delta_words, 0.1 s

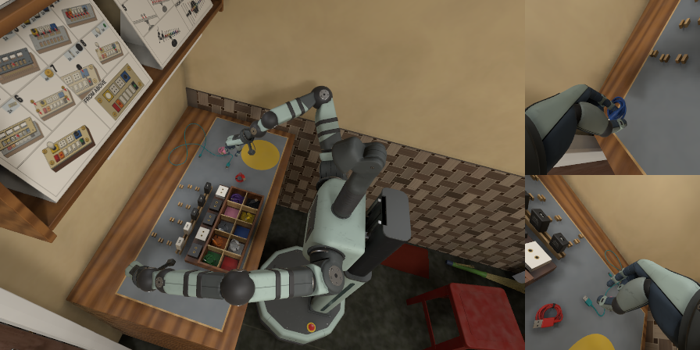R -26 1062 872, -2 100 -1, -98 -2 22, 12, tips 13 22 104, 13 57 105, 5 37 62, -8 34 55. L -314 1128 342, 0 100 1, 84 0 -55, 7, tips 13 -26 105, 13 -53 106, 5 -38 53, -8 -36 47. Base. Camera 1224, 8 81 58, 99 -10 0

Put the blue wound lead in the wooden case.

R right 0 open 1t500500500i500500500m500500500r500500500 L right 49 up 9 away 28 cw 4 close 7t501487496i501512496m500500500r500500500 B500500500
